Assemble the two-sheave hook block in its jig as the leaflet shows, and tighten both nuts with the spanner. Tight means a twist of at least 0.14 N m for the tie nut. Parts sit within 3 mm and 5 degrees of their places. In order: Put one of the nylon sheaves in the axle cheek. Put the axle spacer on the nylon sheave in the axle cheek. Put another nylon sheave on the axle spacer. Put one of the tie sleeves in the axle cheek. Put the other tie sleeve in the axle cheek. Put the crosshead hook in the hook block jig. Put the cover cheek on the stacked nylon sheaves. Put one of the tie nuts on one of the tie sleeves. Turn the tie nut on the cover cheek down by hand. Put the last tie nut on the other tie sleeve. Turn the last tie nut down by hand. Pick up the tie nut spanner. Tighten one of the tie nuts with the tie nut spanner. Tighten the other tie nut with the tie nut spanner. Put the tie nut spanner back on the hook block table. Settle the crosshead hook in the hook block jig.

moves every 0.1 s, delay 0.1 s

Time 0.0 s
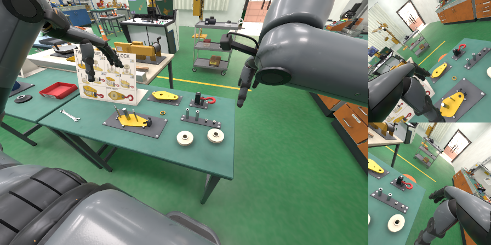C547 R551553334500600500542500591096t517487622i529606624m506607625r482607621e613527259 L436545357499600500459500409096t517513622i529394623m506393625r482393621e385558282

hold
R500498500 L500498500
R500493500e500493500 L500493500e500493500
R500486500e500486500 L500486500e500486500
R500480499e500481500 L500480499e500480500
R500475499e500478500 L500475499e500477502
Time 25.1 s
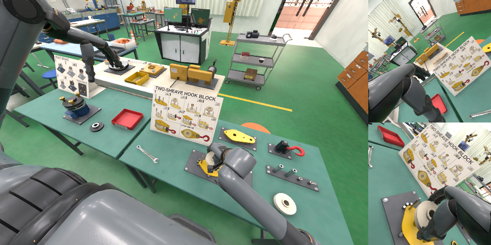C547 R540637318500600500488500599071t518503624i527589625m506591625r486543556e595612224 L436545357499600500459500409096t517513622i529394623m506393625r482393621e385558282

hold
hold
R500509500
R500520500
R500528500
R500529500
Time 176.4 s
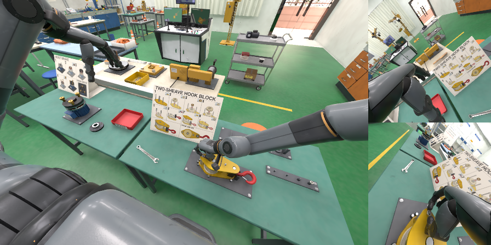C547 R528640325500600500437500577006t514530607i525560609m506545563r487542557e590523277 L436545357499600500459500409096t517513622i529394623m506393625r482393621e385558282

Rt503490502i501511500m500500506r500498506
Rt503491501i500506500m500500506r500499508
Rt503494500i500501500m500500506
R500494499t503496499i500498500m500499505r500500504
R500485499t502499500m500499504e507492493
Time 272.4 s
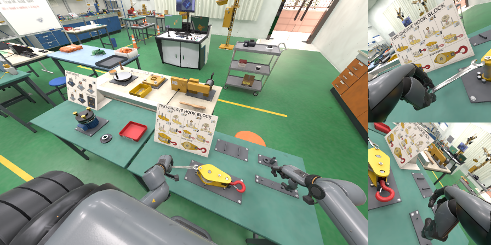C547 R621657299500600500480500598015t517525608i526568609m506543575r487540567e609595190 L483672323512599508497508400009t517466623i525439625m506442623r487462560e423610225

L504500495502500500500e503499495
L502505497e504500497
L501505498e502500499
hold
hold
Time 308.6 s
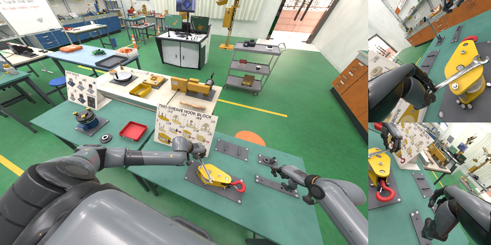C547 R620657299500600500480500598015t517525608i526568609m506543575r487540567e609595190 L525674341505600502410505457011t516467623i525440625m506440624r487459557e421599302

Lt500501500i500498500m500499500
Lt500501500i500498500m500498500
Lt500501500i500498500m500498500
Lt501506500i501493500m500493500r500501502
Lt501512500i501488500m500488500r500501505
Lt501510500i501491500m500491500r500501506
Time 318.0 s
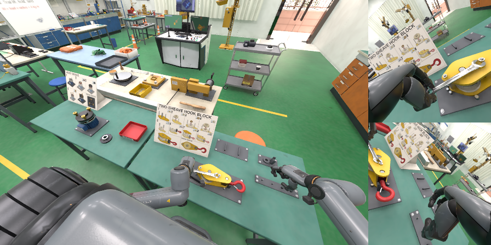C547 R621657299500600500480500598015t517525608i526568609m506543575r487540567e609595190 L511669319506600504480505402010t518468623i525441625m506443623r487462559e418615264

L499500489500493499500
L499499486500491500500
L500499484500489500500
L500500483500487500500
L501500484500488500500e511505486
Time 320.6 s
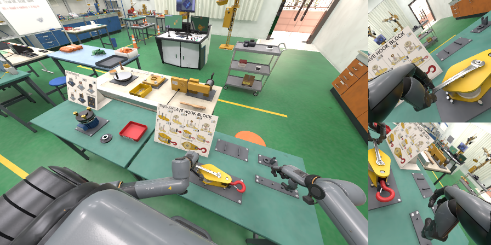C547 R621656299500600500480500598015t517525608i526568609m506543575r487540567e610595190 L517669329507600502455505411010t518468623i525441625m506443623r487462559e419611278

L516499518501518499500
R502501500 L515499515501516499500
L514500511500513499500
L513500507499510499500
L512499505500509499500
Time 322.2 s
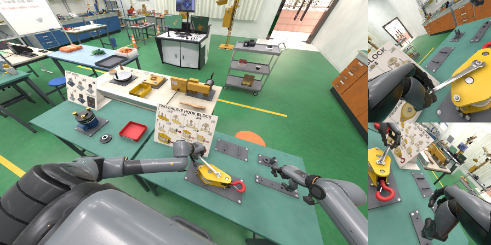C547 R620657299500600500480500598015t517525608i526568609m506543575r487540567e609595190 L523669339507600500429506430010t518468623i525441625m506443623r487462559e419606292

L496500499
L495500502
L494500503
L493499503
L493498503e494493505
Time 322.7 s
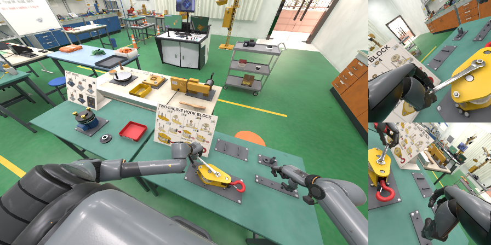C547 R620657299500600500480500598015t517525608i526568609m506543575r487540567e609595190 L521669340507600501431505428010t518468623i525441625m506443623r487462559e417605291

L493496503e494492505
L494494503e495494503
L496492502
L498491501
L499490500
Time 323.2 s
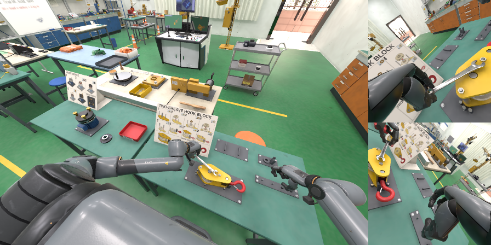C547 R621657299500600500480500598015t517525608i526568609m506543575r487540567e609595190 L518666341507600501431505428010t518468623i525441625m506443623r487462559e415602293

L499492500
L500495500
hold
hold
hold
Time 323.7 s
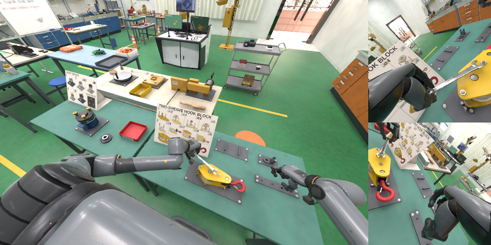C547 R621657299500600500480500598015t517525608i526568609m506543575r487540567e609595190 L518663341507600501431505428010t518468623i525441625m506443623r487462559e414601293

L500492500
L497485500
L487484502
L475489503499499500500
L462496504499498499500
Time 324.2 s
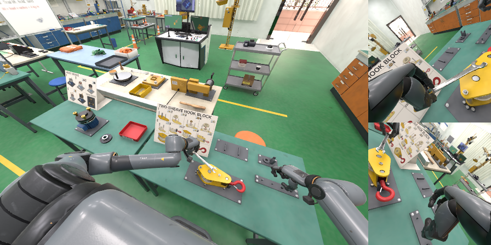C547 R620657299500600500480500598015t517525608i526568609m506543575r487540567e609595190 L512658342507600500431505427010t518468623i525441625m506443623r487462559e409596293

L451503504499498498500
L446504505499498498500
L445502505499498499500
L446501505499497499500e474461487
L447501506499497499500
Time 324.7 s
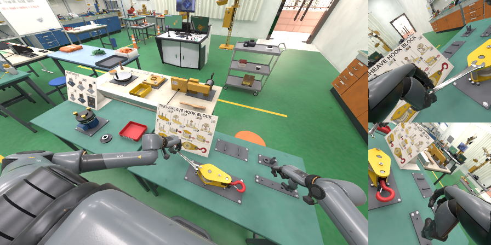C547 R621657299500600500480500598015t517525608i526568609m506543575r487540567e609595190 L485658345510600499435506425010t518468623i525441625m506443623r487462559e392579285

L447501506499497499500
L446501505499498499500
L445501505499498499500
L446503505499497499500
L450513505499497499500
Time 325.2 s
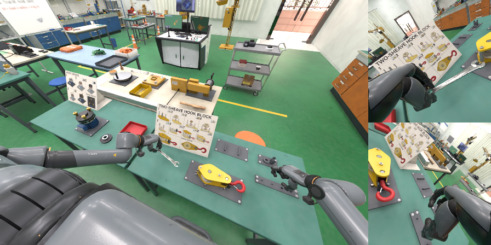C547 R621657299500600500480500598015t517525608i526568609m506543575r487540567e609595190 L457659348512599498438506422010t518468623i525441625m506443623r487462559e385562278

L455524505499498499500
L464536504
L472543503500499500500
L477546502500498499500
L479544501
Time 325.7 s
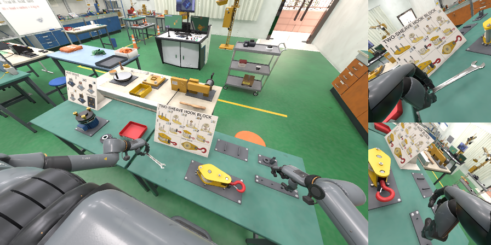C547 R621657299500600500480500598015t517525608i526568609m506543575r487540567e609595190 L438678350514599498440507420010t518468623i525441625m506443623r487462559e386571276

L485535501
L490526501
L495517500
L498512499
L499510500
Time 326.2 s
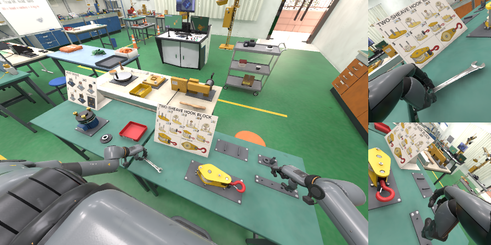C547 R621657299500600500480500598015t517525608i526568609m506543575r487540567e609595190 L432691350514599498441507420010t518468623i525441625m506443623r487462559e390580277

L500510500
L500506500
hold
hold
Lt504472488i499517493m500512494
Lt501490497i499506498m500504498
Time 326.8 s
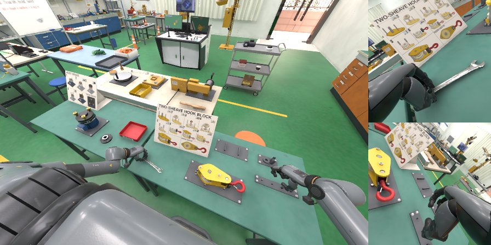C547 R620657299500600500480500598015t517525608i526568609m506543575r487540567e609595190 L432693351514599498441507420009t518468623i525441625m506443623r487462559e391582278

Lt500501500i500499500m500499500
Lt500501500i500499500m500499500
Lt500502500i500499500m500499500
Lt500503500i500499500m500499500
Lt500506500i501494499m500494500r500500501
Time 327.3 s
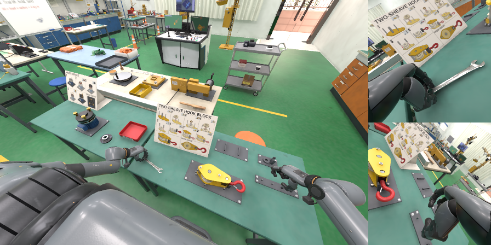C547 R620657299500600500480500598015t517525608i526568609m506543575r487540567e609595190 L432693351514599498441507420015t518469623i525437626m506440624r487462559e391582278

Lt499513501i501488499m500486500r500499504
Lt499521501i502483499m500479500r500498506
Lt498522501i501488500m500486501r500498506
Lt498520500i500495500m500494501
Lt498514499
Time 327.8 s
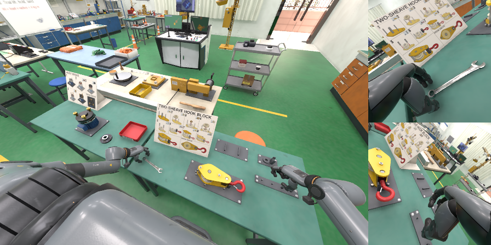C547 R620657299500600500480500598015t517525608i526568609m506543575r487540567e609595190 L433693351514599498441507420050t517487623i526421625m506421625r487460566e391582278

Lm500501500r500500501
Lt499506500
L498502498t499504501
L498497498t500502501
L498489499t500500501
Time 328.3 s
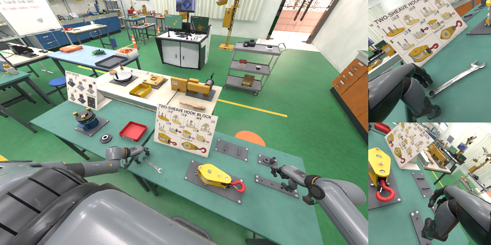C547 R620657299500600500480500598015t517525608i526568609m506543575r487540567e609595190 L432692350514599498441506420057t516495623i526421625m506422625r487460566e390581278

L499478501t500494500
L499470500t501491500
L499464500
L499463500
L500470500t500498500
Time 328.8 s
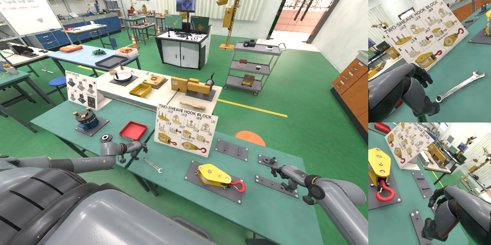C547 R621657299500600500480500598015t517525608i526568609m506543575r487540567e609595190 L432677351514599498441507420048t517486623i526421625m506422625r487460566e385568276

R500500500 L501480500
L500490500t500499500
hold
hold
hold
R490504500500505500500t500497500i500503501
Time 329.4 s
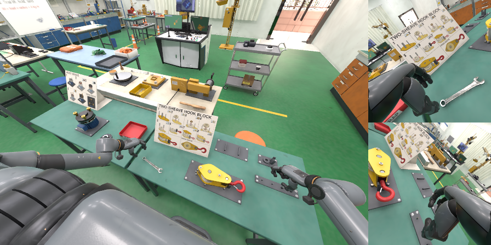C547 R621657299500600500480500598015t517525608i526568609m506543575r487540567e609595190 L432671351514599498441507420047t517485623i526421625m506422625r487460566e384564276

R478509501499512500500t500491501i501509500
R466514501500519500500t500486505i501514506
R458516501500524500500t499484512i501517513
R453518501500526500500t499483514i501517515
R453518502500527499500t500487510i501511509
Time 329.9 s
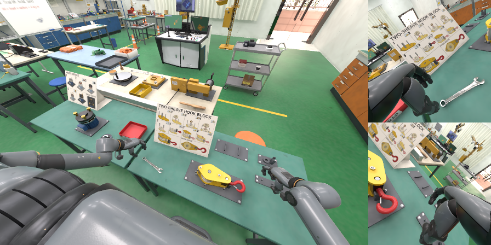C547 R605663300499600500510500599039t517509616i527585619m506543575r487540567e591610187 L432671351514599498441507420047t517485623i526421625m506422625r487460566e384564276

R455519502500526499500i500506503
R458517502500524500500
R467513501500519500500t500498500
R477509500500513499500
R488505500500506499500
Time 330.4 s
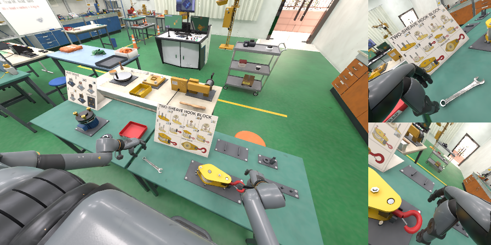C547 R585672300500600500550500587054t517499623i528594625m506543575r487540567e563620190 L433671350514599498441507420047t517485623i526421625m506422625r487460566e385564276

hold
hold
hold
hold
hold
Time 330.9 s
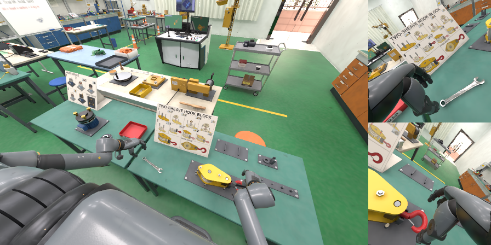C547 R582673300500600500552500585055t517498623i528594625m506543575r487540567e562621190 L432671351514599498441507420047t517485623i526421625m506422625r487460566e384564276

R499510497
R499520495
R499523496
R499520498
R499517499
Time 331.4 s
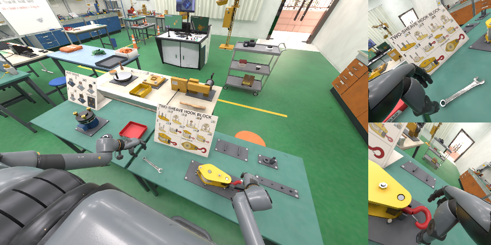C547 R582680299500600500552500585055t517498623i528594625m506543575r487540567e561621190 L432671351514599498441507420047t517485623i526421625m506422625r487460566e384564276

R500515500
hold
R500503500
hold
hold
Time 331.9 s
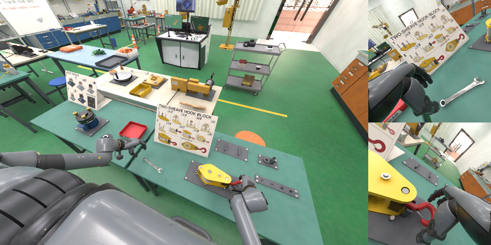C547 R582685299500600500552500585055t517498623i528594625m506543575r487540567e560621191 L432671351514599498441507420047t517485623i526421625m506422625r487460566e384564276

Rt500504500i500496500
Rt500507498i499494498
Rt500506497i499494497
Rt500507493i500494493
Rt500505494i500499499
Rt500503502i500497502m500500499r500500499
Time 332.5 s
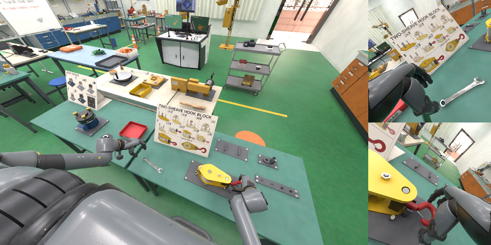C547 R582685299500600500552500585042t517507619i527586620m506543575r487540567e560621190 L432671351514599498441507420047t517485623i526421625m506422625r487460566e384564276

Rt500504505i500494504m500500497r500500497
Rt500508500i499488497
Rm500500497r500500497
Rt500508496m500500497r500500497
Ri499493498m500500497r500500497
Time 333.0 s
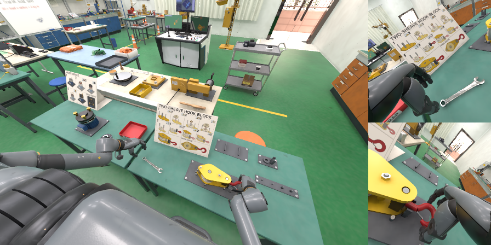C547 R582686299500600500552500585037t517510619i527583620m506544571r487540564e560621190 L432671350514599498441507420047t517485623i526421625m506422625r487460566e384564276

Rt500506498m500500497r500500497
Rt500504498m500500497r500500497
Ri500490499m500500497
Rm500500497r500501497
hold
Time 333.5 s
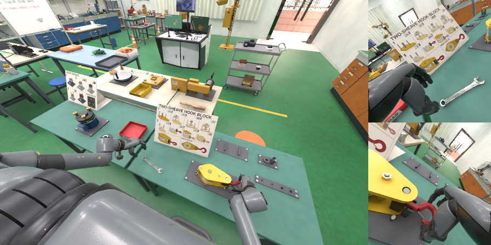C547 R582685299500600500552500585034t518513618i527584620m506544567r487540559e560621190 L432671350514599498441507420047t517485623i526421625m506422625r487460566e384564276

Rm500501498
Rt499502500i500494499
Rt500501500i500498500m500500501
Rt500500501i500501501r500500501
Rt500500503i500502503
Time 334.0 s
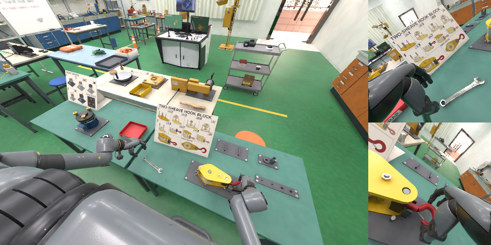C547 R582685299500600500552500585036t518511618i527584620m506544565r487541558e560621191 L432671350514599498441507420047t517485623i526421625m506422625r487460566e384564276

Rt500500504i500503504
Ri500503504
Rt499494503i500506503m500500501r500499501
Rt499490502i501506501m500500505r500499504
Rt499489501i501505500m500500506r500499506
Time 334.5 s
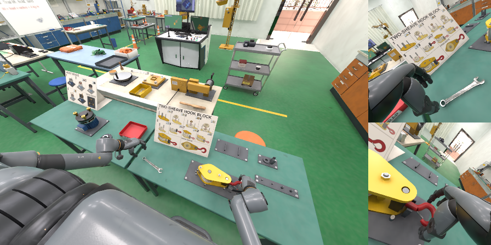C547 R582685299500600500552500585045t518506623i528591625m506544567r487540560e560621190 L432671351514599498441507420047t517485623i526421625m506422625r487460566e384564276

Rm500500506r500500506
Rm500500504r500500504
Ri500501500m500500503
R500498500r500500501
R500490500r500500501
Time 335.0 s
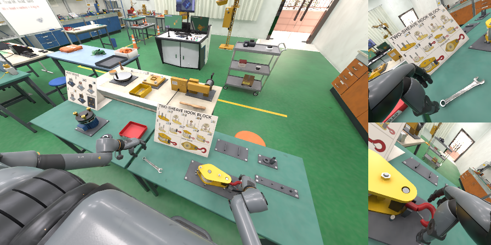C547 R582685299500600500552500585054t517499623i528594625m506544574r487540566e560621190 L432671351514599498441507420047t517485623i526421625m506422625r487460566e384564276

R500481500t500499500
R501469500
R501461500
R500458500
R500463499
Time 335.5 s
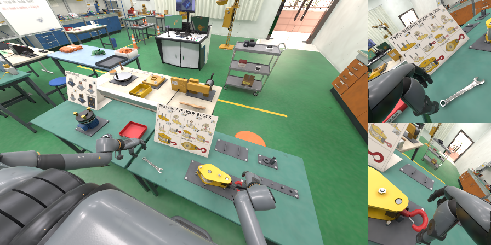C547 R582669299500600500552500585055t517498623i528594625m506544575r487540567e561620189 L432671351514599498441507420047t517485623i526421625m506422625r487460566e384564276

R500477499
R500492500
hold
hold
hold
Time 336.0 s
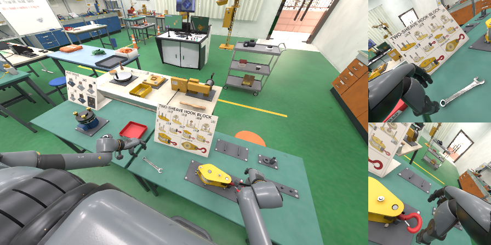C547 R582663299500600500552500585055t517498623i528594625m506544575r487540567e561620189 L432671351514599498441507420047t517485623i526421625m506422625r487460566e384564276

hold
hold
hold
hold
hold
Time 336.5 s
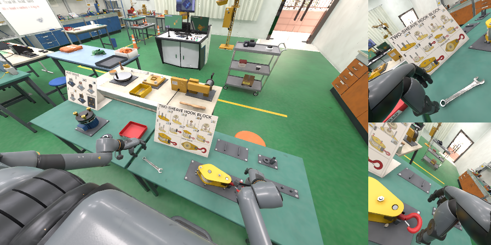C547 R582663299500600500552500585055t517498623i528594625m506544575r487540567e561620189 L432671351514599498441507420047t517485623i526421625m506422625r487460566e384564276

hold
hold
hold
hold
hold
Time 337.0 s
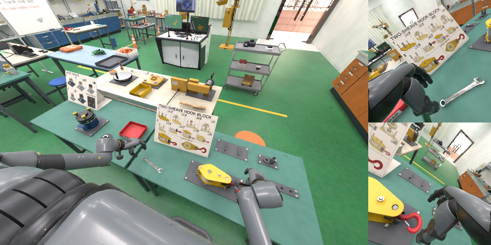C547 R582663299500600500552500585055t517498623i528594625m506544575r487540567e561620189 L432671351514599498441507420047t517485623i526421625m506422625r487460566e384564276

done
